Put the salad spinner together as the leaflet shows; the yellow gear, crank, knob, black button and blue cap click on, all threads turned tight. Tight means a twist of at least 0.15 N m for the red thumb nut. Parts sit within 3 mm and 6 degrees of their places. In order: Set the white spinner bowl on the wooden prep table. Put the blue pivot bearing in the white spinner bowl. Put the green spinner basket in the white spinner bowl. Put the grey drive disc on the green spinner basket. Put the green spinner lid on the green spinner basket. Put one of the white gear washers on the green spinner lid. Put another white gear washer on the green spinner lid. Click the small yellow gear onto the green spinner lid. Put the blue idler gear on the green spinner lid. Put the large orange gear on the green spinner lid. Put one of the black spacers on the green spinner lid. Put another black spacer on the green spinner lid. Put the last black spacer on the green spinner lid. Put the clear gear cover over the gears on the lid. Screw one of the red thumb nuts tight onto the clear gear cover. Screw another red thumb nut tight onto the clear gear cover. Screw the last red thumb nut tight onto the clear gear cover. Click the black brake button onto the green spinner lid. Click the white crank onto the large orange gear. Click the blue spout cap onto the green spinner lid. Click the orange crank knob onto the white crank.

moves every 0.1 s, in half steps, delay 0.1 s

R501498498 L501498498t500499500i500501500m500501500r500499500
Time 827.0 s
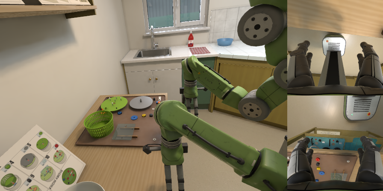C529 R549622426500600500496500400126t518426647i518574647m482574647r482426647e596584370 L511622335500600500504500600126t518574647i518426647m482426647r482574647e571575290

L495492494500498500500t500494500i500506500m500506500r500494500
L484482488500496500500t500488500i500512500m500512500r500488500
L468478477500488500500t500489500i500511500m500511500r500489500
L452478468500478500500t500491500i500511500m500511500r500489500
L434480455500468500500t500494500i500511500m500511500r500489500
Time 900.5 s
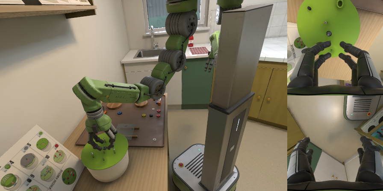C529 R636622567500600500419500442126t518426647i518574647m482574647r482426647e621584496 L448611366499600500600501496022t518519647i518481647m482481647r482519647e501576412

L567514561501566498500
L567520561501568498500
L564524558500568497500
L562530557500568497500
L562534557501566498500
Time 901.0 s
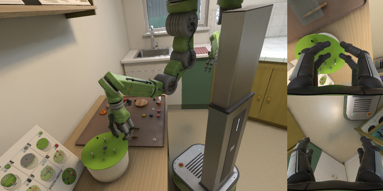C529 R636622567500600500419500442126t518426647i518574647m482574647r482426647e621584496 L464615381499600499581500441023t518520647i518481647m482481647r482519647e518580426

L562536557501566498500
L562538554501566498500
L560540553501568498500
L557544554501566498500
L554550551501566498500
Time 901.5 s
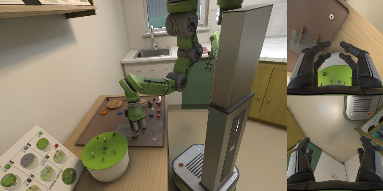C529 R636622567500600500419500442126t518426647i518574647m482574647r482426647e621584496 L480625396499600500533500406023t518520647i518481647m482481647r482519647e535585441

L551552546501562498500
L542550538500556500500
L533550529500544500500
L526550521500526500500
L517544514500510500500
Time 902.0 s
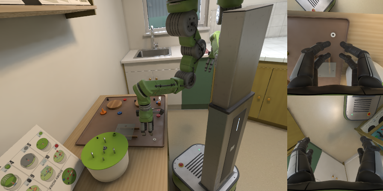C529 R636622567500600500419500442126t518426647i518574647m482574647r482426647e621584496 L491638406500600500485500401023t518520647i518481647m482481647r482519647e549588453

L507530507
L502518501500500500500
hold
hold
hold
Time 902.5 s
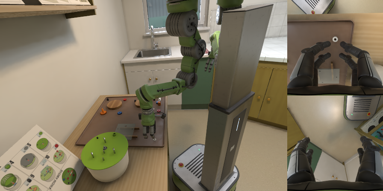C529 R636622567500600500419500442126t518426647i518574647m482574647r482426647e621584496 L492644407500600500483500402023t518520647i518481647m482481647r482519647e552590455

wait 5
L498502499
hold
hold
hold
L503508500
L503518500
L501528498
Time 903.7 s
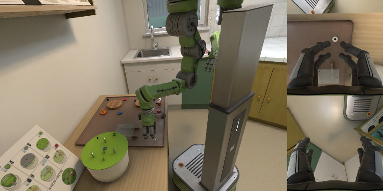C529 R636622567500600500419500442126t518426647i518574647m482574647r482426647e621584496 L492645407500600500483500402023t518520647i518481647m482481647r482519647e552590455

L501530498
L500524500
L500516500
L500508500
hold
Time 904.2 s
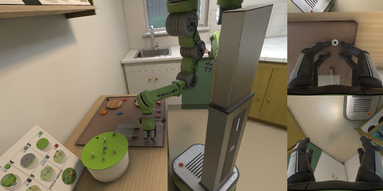C529 R636622567500600500419500442126t518426647i518574647m482574647r482426647e621584496 L492651407500600500483500402023t518520647i518481647m482481647r482519647e552591455

hold
Lt500497500i500503500m500504500r500497500
Lt500495500i500505500m500506500r500495500
Lt500495500i500505500m500506500r500495500
Lt500495500i500505500m500506500r500495500
Lt500495500i500505500m500506500r500495500
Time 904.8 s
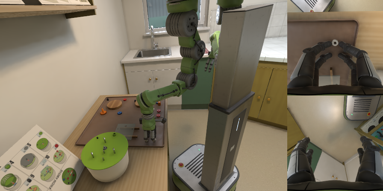C529 R636622567500600500419500442126t518426647i518574647m482574647r482426647e621584496 L492651407500600500483500402014t518515647i518485647m482485647r482516647e552592455

Lt500495500i500505500m500506500r500495500
Lt500499500i500501500m500506500r500495500
Lt500501500m500506500r500495500
Lr500495500
Lt500497499i500505499m500504498r500497499
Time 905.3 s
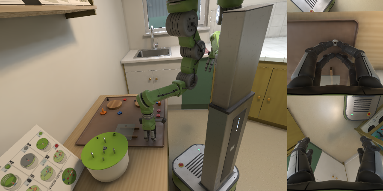C529 R636622567500600500419500442126t518426647i518574647m482574647r482426647e621584496 L492651407500600500483500402008t518512647i518488647m482494647r482509647e552592455

Lt500493497i500510496m500508495r500493496
Lt500493497m500509495r500492495
Lt500494498i500508497r500492496
hold
hold
L500490500t500495498
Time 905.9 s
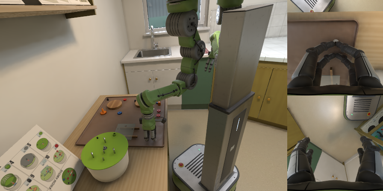C529 R636622567500600500419500442126t518426647i518574647m482574647r482426647e621584496 L492651407500600500483500402001t518509646i518491646m482495646r482507646e552592455

L500476500
L495456494499496502500
L489442487500490500500
L476426475500480500500
L461416462500472500500
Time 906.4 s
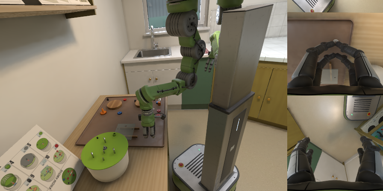C529 R636622567500600500419500442126t518426647i518574647m482574647r482426647e621584496 L491643406500600500486500401001t518508646i518491646m482495646r482507646e551590454

L447416447500466500500
L437422437501464498500
Re500502500 L430430430501464498500e417456430
L427436427500464500500
L426444425500464500500
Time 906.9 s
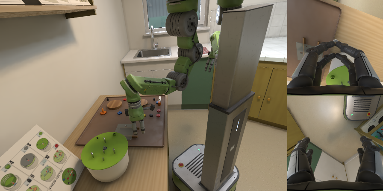C529 R636622567500600500419500442126t518426647i518574647m482574647r482426647e621584496 L477623392500600500515500401001t518508646i518491646m482495646r482507646e533583440

L425450423499464502500
L421456421499464502500
L420462420499464502500
L419472417499464502500
L419480417499466502500
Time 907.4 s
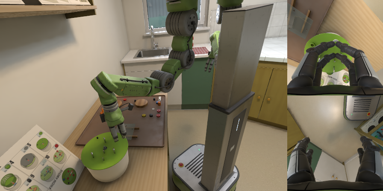C529 R636622567500600500419500442126t518426647i518574647m482574647r482426647e621584496 L457611372501600501546500411001t518508646i518491646m482495646r482507646e511573420

L425494423498468503500
L435506436496472502500
L452522453496482502500
L466530468
L484530484
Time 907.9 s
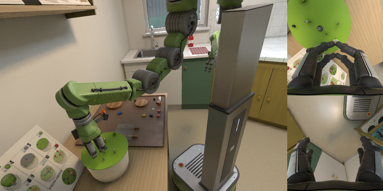C529 R636622567500600500419500442126t518426647i518574647m482574647r482426647e621584496 L439610354502600501567499426001t518508646i518491646m482495646r482507646e494562404

L495522494
hold
L502504501
hold
hold
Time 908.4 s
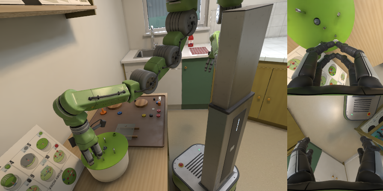C529 R636622567500600500419500442126t518426647i518574647m482574647r482426647e621584496 L437615351501600500568499426001t518508646i518491646m482495646r482507646e493562403

hold
hold
hold
L503498502
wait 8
L503498502
L508498506
L511500508
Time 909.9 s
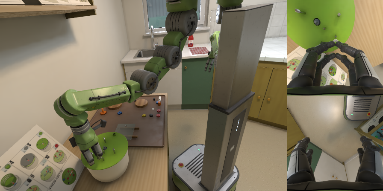C529 R636622567500600500419500442126t518426647i518574647m482574647r482426647e621584496 L437615351500600500567499426001t518508646i518491646m482495646r482507646e493563403

L511502508
L510502507502500501500
L509502509
L506502505
L503504502
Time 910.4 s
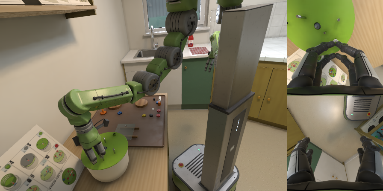C529 R636622567500600500419500442126t518426647i518574647m482574647r482426647e621584496 L439616353500600500567500426001t518508646i518491646m482495646r482507646e495565404

L503508502
L503510502
L502510501
L502510501
L502510501
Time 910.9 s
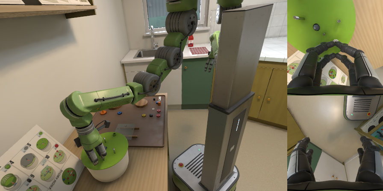C529 R636622567500600500419500442126t518426647i518574647m482574647r482426647e621584496 L439618353500600500567500426001t518508646i518491646m482495646r482507646e496566405

L502508501
hold
hold
hold
Lt500497498i500506497m500506497r500494497
Lt500501500i500501499m500499499r500500499
